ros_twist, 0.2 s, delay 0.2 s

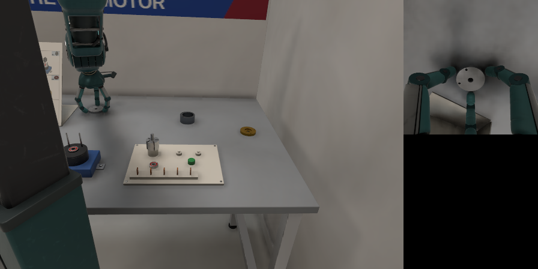R 425 453 17, 0 0 -100, -76 -65 0, 65, tips 0 -41 152, 35 20 152, -36 21 153. Base. Camera -257 -414 485, 77 42 -49, 50 -87 4

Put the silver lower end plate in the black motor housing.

twist: {linear: {x: 0.000, y: 0.000, z: 0.000}, angular: {x: 0.00, y: 0.00, z: 0.00}}
gripper: {position: 0.056}
thumb: {thumb_x: 0.000, thumb_y: 0.010, thumb_z: 0.000}
index: {index_x: -0.011, index_y: -0.005, index_z: 0.000}
middle: {middle_x: 0.011, middle_y: -0.008, middle_z: 0.000}
cmd_vel: {linear: {x: 0.000, y: 0.000}, angular: {z: 0.00}}
